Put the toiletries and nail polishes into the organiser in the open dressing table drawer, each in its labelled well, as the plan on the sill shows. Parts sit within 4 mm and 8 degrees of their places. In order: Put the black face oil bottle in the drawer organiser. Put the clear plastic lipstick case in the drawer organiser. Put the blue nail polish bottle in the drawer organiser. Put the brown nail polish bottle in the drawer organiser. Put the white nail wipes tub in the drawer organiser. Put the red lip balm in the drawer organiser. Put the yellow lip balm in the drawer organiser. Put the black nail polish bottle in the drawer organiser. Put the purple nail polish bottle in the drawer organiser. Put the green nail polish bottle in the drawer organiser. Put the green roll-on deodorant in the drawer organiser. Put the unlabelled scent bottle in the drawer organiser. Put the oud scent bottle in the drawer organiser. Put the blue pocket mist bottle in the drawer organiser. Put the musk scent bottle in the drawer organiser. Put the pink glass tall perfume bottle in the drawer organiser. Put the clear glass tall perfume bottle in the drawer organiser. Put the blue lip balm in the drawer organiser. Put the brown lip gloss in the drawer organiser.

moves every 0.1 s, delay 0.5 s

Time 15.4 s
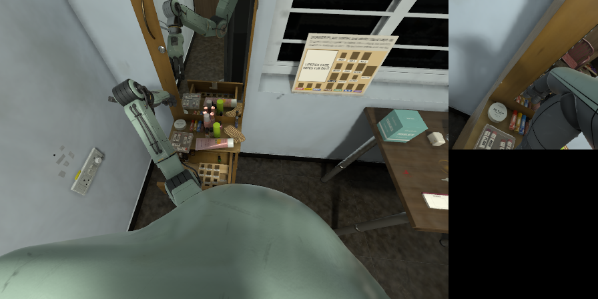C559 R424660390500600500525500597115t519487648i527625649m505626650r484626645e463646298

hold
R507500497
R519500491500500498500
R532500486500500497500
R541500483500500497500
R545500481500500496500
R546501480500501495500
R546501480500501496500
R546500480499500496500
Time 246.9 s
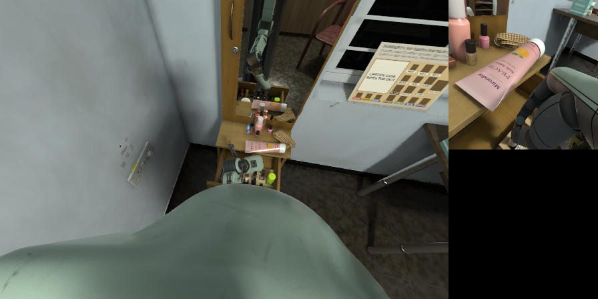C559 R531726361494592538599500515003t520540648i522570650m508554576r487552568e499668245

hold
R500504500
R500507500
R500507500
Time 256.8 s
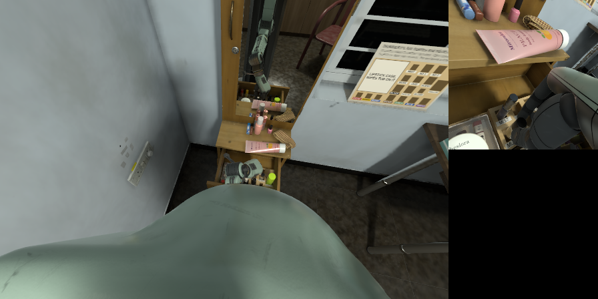C559 R529734352494599512589500545005t519538648i521572650m508554576r487552567e499668243

hold
Rt501512497
hold
hold
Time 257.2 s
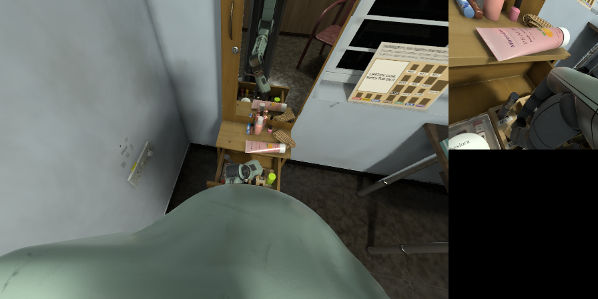C559 R529736352494599513589500545005t521538648i521572650m508554576r487552567e499668242

R500503500
R500507500
R500507500
R500506500
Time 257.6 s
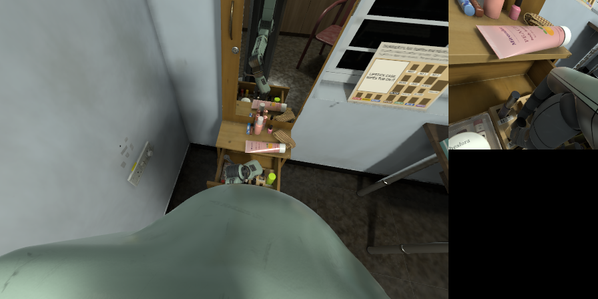C559 R529737352494599513589500545005t521538648i521572650m508554576r487552567e499668242

R500504500
R500502500
hold
hold
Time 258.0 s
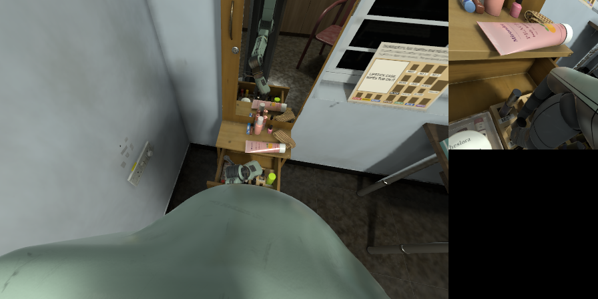C559 R529739352494599513589500545005t520538648i521572650m508554576r487552567e499668243

hold
R500501500
R500502500t501508498i501491498
R500502500t500503499i500497499
Rt500499500i500500499
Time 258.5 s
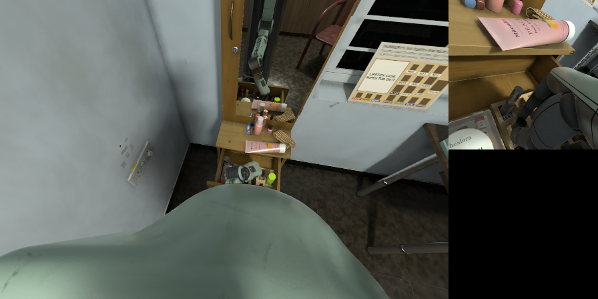C559 R529741352494599513589500545005t520538648i521572650m508554576r487552567e499668243

Ri500501500
Rt500499500i500501500
Ri500501500
Rt500497500i499503500
Rt500495500i499506500m500499503r500498504
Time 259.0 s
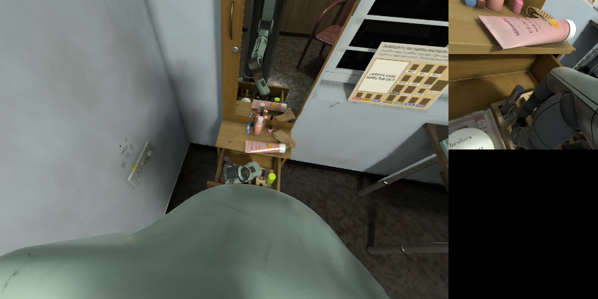C559 R529741352494599513589500545006t520538648i521573650m508554576r487552567e499668243

Rt500496500m500500505r500497507
Rt500498500m500497507r500497509
Rm500499508r500499507
Rm500501505r500500505
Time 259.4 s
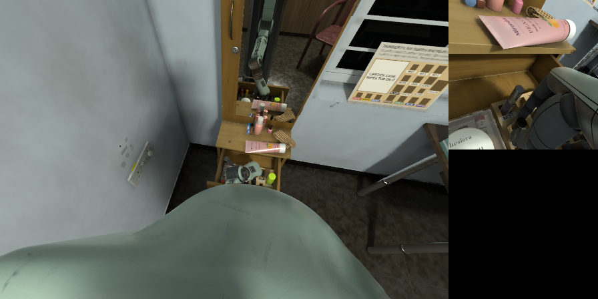C559 R529741352494599513589500545009t520536648i521574650m508554576r487552567e499668243

Rm500502504r500500503
Rm500500503
Rm500500503r500500501
R500498500t500498500i500501499
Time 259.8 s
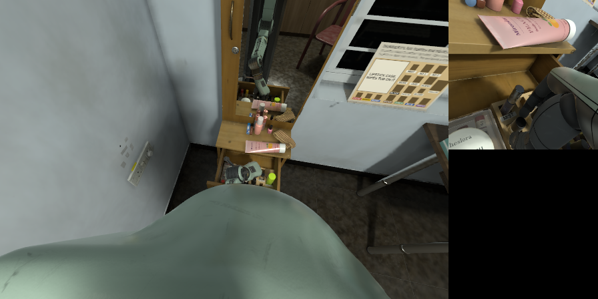C559 R529741352494599513589500545015t520532648i520580650m508551582r487548575e499668243

R500492501500501500500t500495500i499505499
R500484502501503500500i499505500
R501472503502506499500
R504463504503509499500
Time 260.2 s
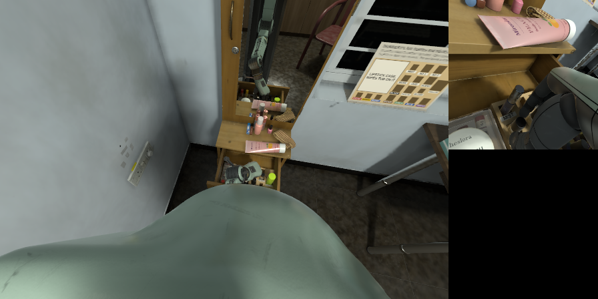C559 R529741352494599513589500545015t520532648i520580650m508552588r487548579e499668243

R506457510504512499500
R508455516504514499500
R508455520504514499500
R508457523505514499500
